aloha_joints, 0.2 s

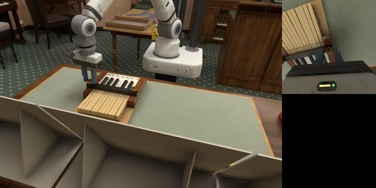R joints 27 34 97 0 50 162, 557 -256 98, 0 0 -100, -16 -99 0, 32. Torso joints 513. Base. Camera 1230 125 529, -81 -19 -55, -25 97 4
[0.475, 0.591, 1.689, 0.002, 0.865, 2.824, 0.29, 0.513, 0.000, 0.000, 0.000]

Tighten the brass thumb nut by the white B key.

[0.475, 0.558, 1.685, 0.001, 0.901, 2.825, 0.29, 0.513, 0.000, 0.000, 0.000]
